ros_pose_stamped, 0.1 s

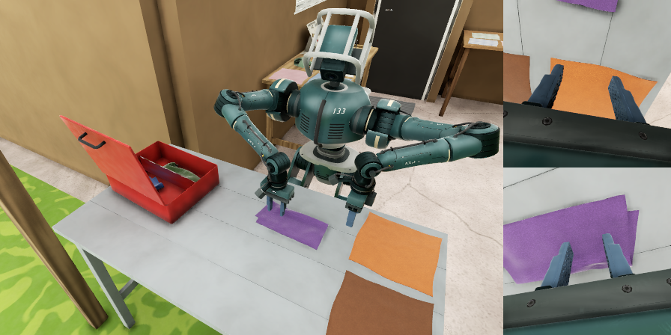R 443 -14 67, 0 0 -100, 1 -100 0, 40. L 386 239 124, 0 -1 -100, -100 -1 0, 60. Base. Camera 1115 339 833, -66 -45 -60, -55 84 -2
right_pose: {position: {x: 0.4430, y: -0.0141, z: 0.0667}, orientation: {x: 1.000, y: 0.004, z: 0.002, w: 0.001}}
right_gripper: {position: 0.0401}
left_pose: {position: {x: 0.3857, y: 0.2385, z: 0.1235}, orientation: {x: 0.710, y: -0.704, z: 0.005, w: 0.004}}
left_gripper: {position: 0.0603}
base: {forward: 0.0000, left: 0.0000, turn_left: 0.000}

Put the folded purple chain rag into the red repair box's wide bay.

right_pose: {position: {x: 0.4281, y: 0.0134, z: 0.0787}, orientation: {x: 1.000, y: 0.004, z: 0.002, w: 0.000}}
right_gripper: {position: 0.0601}
left_pose: {position: {x: 0.3857, y: 0.2384, z: 0.1237}, orientation: {x: 0.710, y: -0.704, z: 0.005, w: 0.004}}
base: {forward: 0.0000, left: -0.0002, turn_left: 0.000}
